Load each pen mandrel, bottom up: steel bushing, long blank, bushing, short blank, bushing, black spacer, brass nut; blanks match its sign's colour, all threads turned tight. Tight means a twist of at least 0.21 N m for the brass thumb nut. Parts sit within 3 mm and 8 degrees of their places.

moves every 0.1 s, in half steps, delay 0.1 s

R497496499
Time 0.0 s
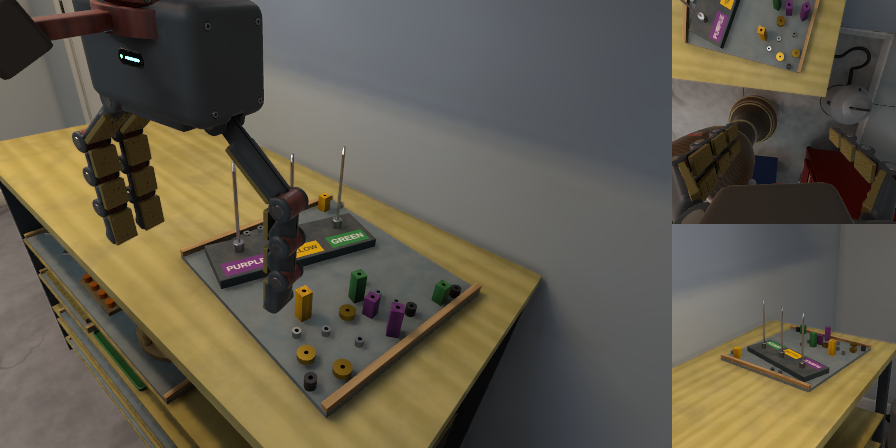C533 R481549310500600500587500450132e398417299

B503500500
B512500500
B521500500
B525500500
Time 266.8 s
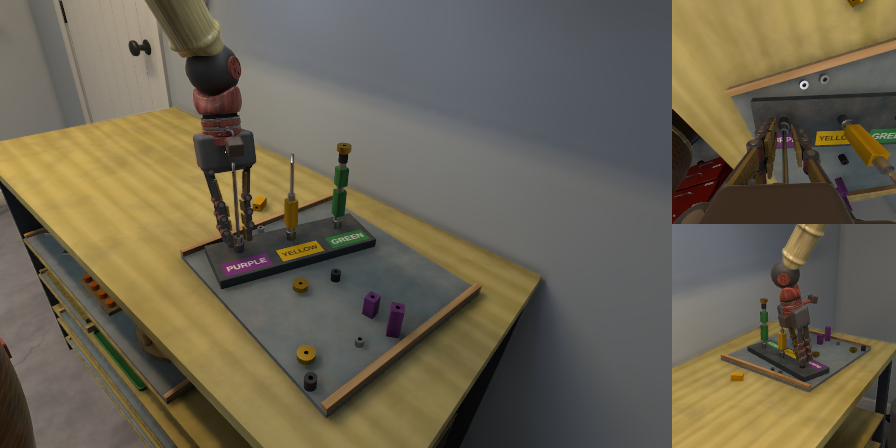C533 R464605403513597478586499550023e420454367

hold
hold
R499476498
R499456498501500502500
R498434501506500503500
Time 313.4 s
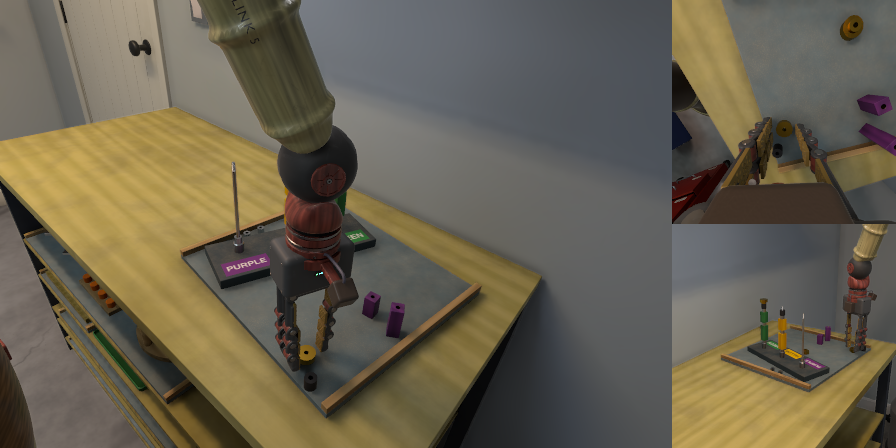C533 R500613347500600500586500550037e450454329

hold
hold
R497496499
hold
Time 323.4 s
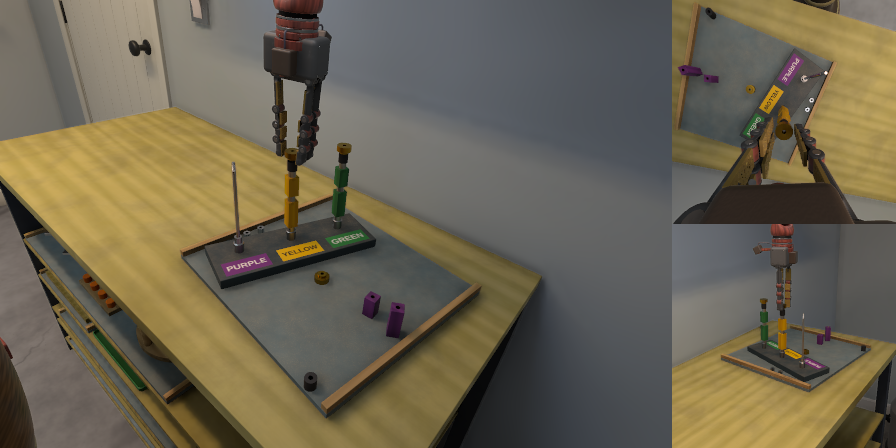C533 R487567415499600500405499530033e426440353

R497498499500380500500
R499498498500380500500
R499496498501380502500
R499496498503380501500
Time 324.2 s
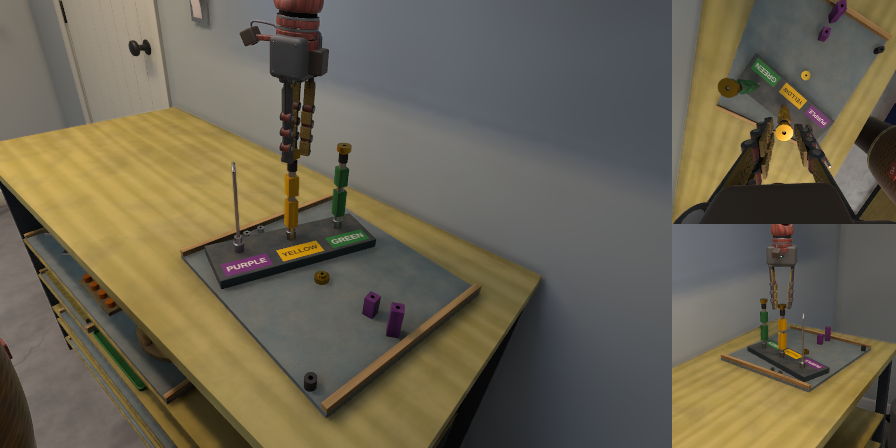C533 R487567415499600500480500402033e426440353

R496498497500380500500
R499498498500380500500
R499498498501380502500
R499496498503380501500
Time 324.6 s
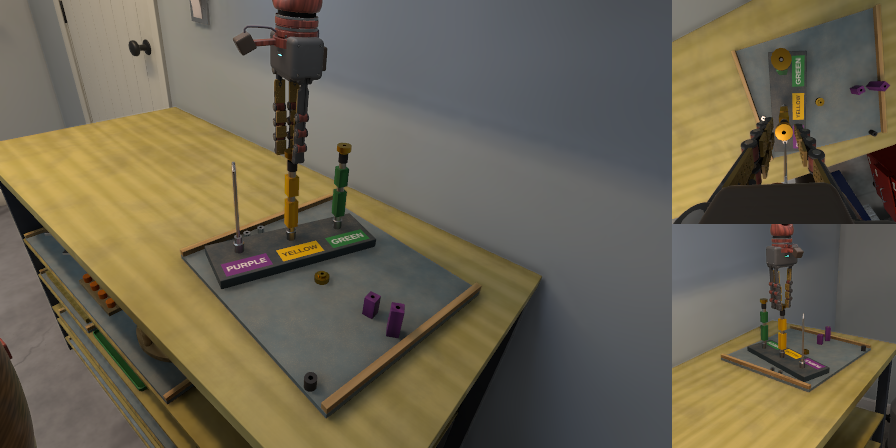C533 R487567415499600499559500420033e426440353

R499496498502380499500
R497496499502382499500
R497496499502382499500
R497496499503380501500
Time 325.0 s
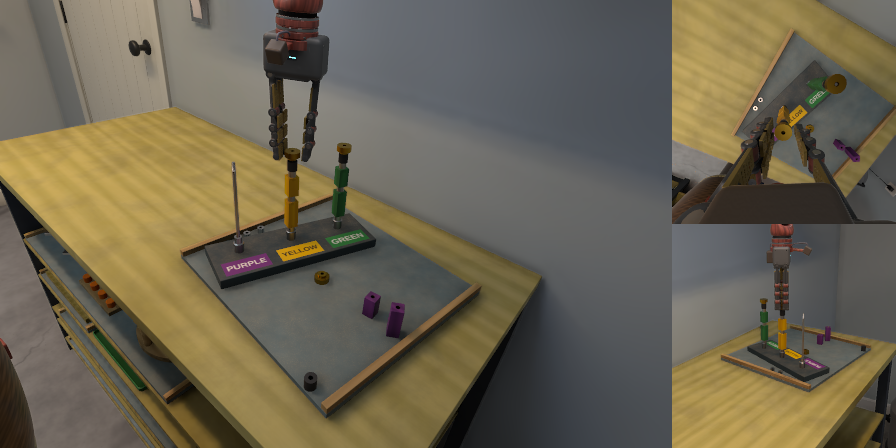C533 R487567415499600500600501490033e426440353

R498496497500380500500
R498498497500380500500
R499498498502380499500
R497496499503380501500
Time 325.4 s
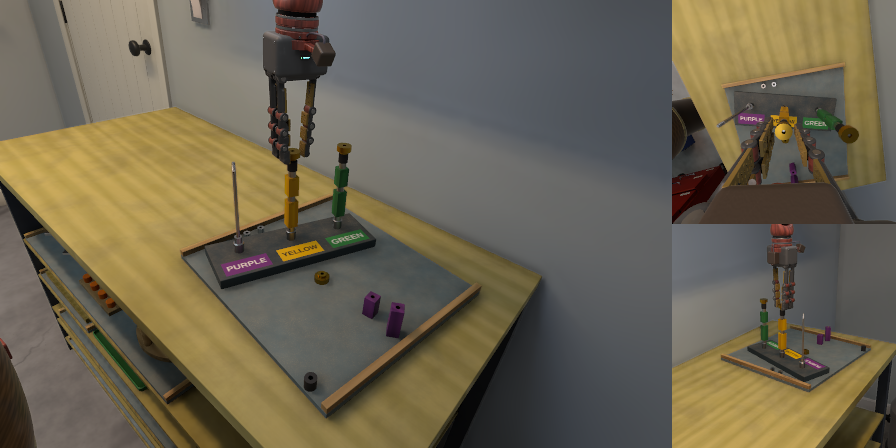C533 R487567415499600499574501567033e426440353

R497496499503382501500
R497496499502382499500
R499498498502380499500
R499496498502386499490
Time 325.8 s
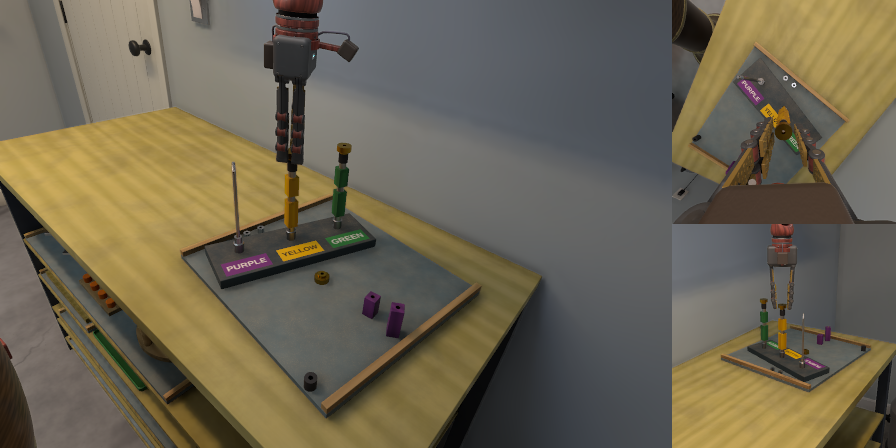C533 R487567415499600500500500600033e426440353

R498496497500422500500
R498496497500462500500
hold
R497498499
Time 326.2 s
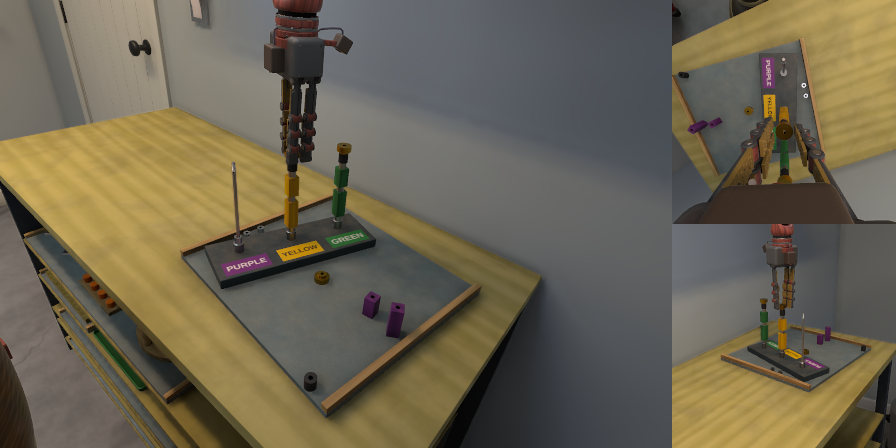C533 R487567415499600500446500584033e426440353

hold
hold
hold
R499496498500500500496
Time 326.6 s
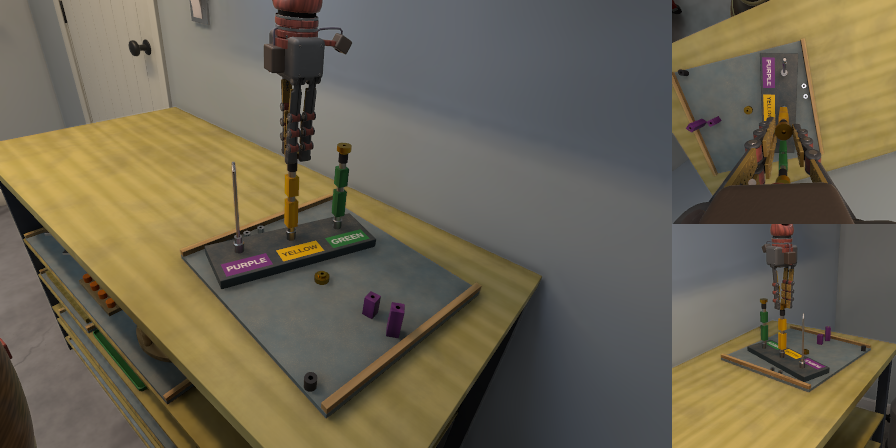C533 R487567415499600500445500584026e426440353

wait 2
R499496498500546500500
R499496498500592500500
R499496498499618498500
R499496498497620499500
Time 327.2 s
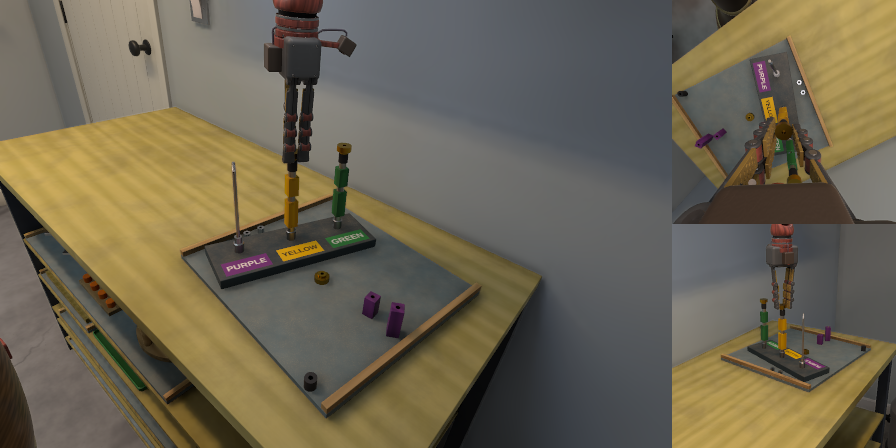C533 R487567415499600500473500596026e426440353

R499496498497620499500
R499496498498620501500
R499496498498620501500
R497496499498620501500
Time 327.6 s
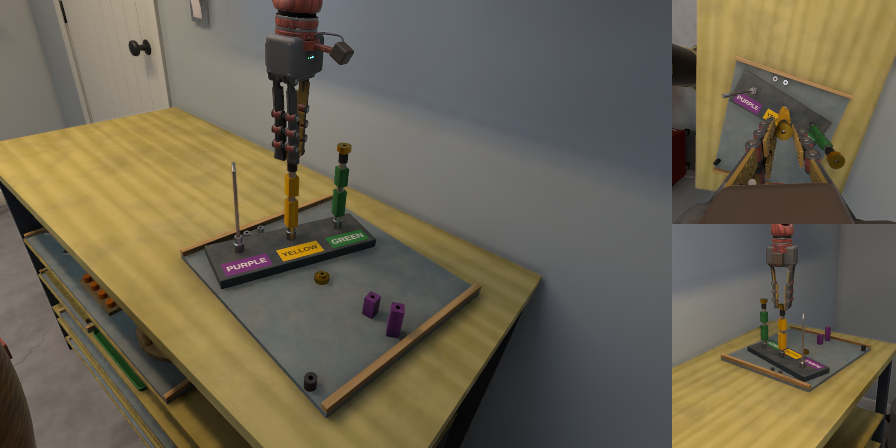C533 R487567415499600500553500585026e426440353

R497496499497620499500
R497496499497618499500
R497496499500618500500
R497496499500620500500
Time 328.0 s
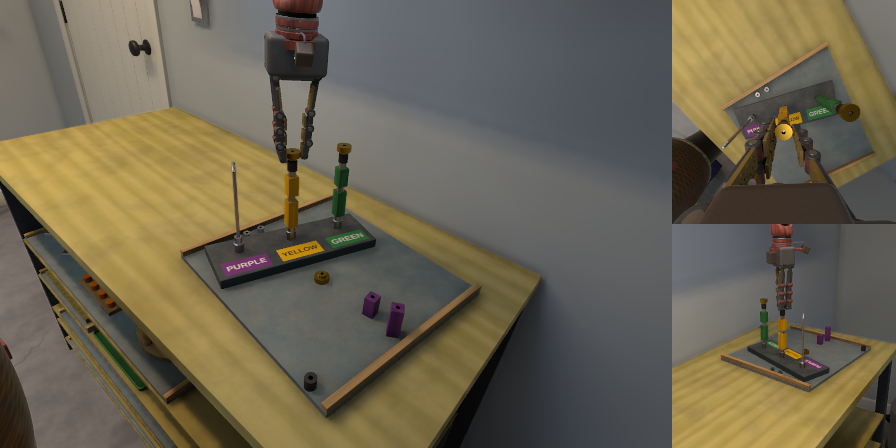C533 R487567415499600499598501517026e426440353

R497496499500620500500
R498496501497620499500
R498496501499620498500
R498496501499620498500
